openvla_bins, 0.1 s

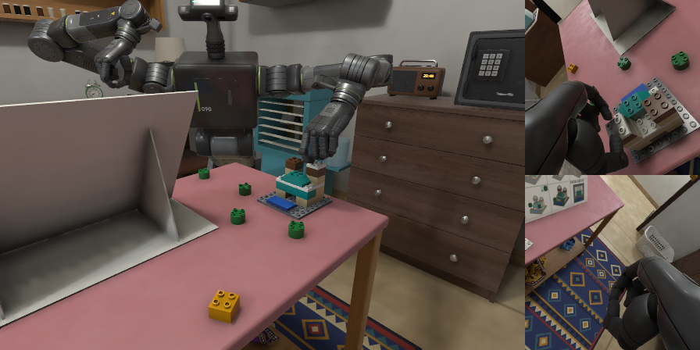R -409 -242 850, 0 93 36, -53 31 -79, 0, tips 18 42 104, 20 52 106, 7 44 66, -10 42 59, -21 40 53. L 125 -26 677, 0 93 36, 75 -24 62, 13, tips 18 -27 106, 18 -66 107, 6 -45 65, -10 -42 58, -22 -41 52. Base. Camera 317, 0 -93 -36

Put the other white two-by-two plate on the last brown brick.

128 128 128 128 128 128 0 128 128 128 128 128 128 128 128 127 128 129 126 128 128 127 128 126 127 128 128 128 35 127 128 129 128 128 128 128 128 129 128 128 129 128 128 129 128 128 128
